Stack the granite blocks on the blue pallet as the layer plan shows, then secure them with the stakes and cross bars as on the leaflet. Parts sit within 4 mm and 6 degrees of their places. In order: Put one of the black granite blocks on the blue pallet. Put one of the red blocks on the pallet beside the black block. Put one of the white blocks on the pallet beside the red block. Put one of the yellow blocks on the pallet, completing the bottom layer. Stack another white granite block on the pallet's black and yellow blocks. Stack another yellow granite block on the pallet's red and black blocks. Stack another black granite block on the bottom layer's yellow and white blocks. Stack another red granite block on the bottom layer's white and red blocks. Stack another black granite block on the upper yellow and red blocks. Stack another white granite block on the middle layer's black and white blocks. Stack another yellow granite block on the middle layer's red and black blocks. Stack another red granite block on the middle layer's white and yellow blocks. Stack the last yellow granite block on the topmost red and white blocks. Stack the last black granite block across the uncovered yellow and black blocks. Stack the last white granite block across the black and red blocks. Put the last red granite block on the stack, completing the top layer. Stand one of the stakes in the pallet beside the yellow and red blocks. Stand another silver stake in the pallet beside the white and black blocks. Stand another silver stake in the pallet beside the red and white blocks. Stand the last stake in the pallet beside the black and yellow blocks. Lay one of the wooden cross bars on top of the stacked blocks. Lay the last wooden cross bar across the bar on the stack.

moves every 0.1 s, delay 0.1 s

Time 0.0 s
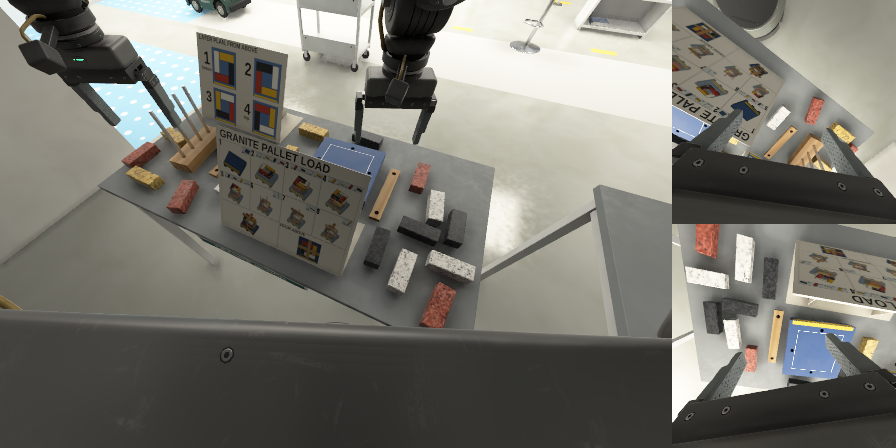C559 R523579350500600500400500505110e559480300 L406568349500600500400500505110e380487292

hold
R500498500 L500497500
R500492500e500492500 L500492500e500492500
R500484500e500483500 L500484500e500484500
R500477499e500477499 L501477499e500478500
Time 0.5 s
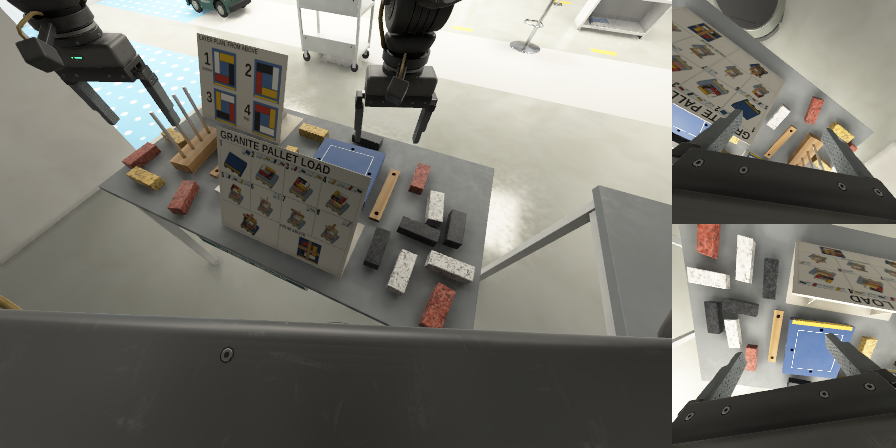C559 R523579350500600500400500505110e559480300 L406567349500600500400500505110e380487292

R501472499e500476498 L501472499e502476499
R500474500e501477498 L500474500e502476499
R500479500e500479500 L500479500e500479500
R500480500e500479500 L500480500e500479500
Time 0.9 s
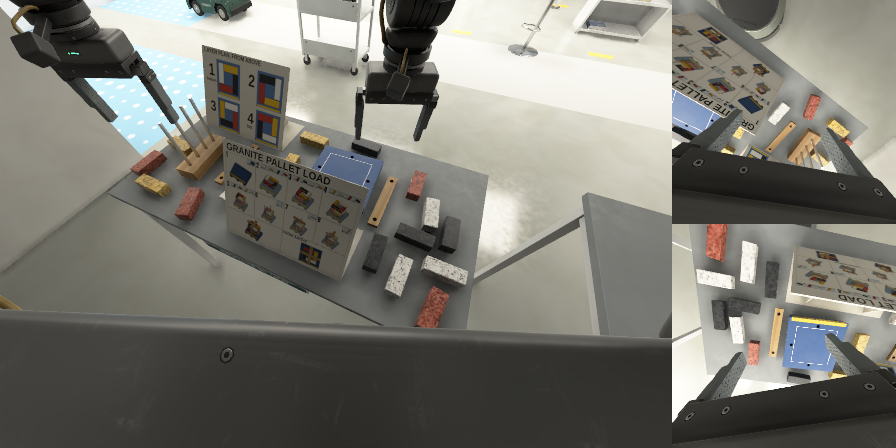C559 R523577350500600500400500505110e559479300 L406566349500600500400500505110e380486292

R500479500e500479500 L500479500e500479500
R500480500e500480500 L500480500e500480500
R500480500e500480500 L500480499e500480500
R501482500e500481501 L500482499e499481501
